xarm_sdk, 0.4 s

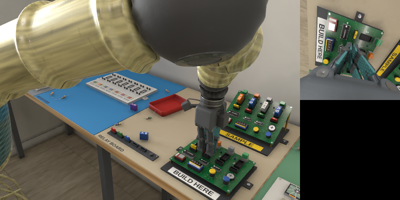R 608 -455 60, 1 0 -100, 99 12 1, 4. Base. Camera 55 -838 556, 58 67 -46, 76 -65 0
arm.set_servo_cartesian([608.1, -454.7, 60.4, 179.4, 0.1, 97.0])
arm.set_gripper_position(30)
base.move(0.0, 0.0, 0.0)

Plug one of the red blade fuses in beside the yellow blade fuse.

arm.set_servo_cartesian([608.2, -453.7, 53.3, 179.7, -0.2, 98.1])
arm.set_gripper_position(0)
base.move(-0.1, 0.0, 0.0)
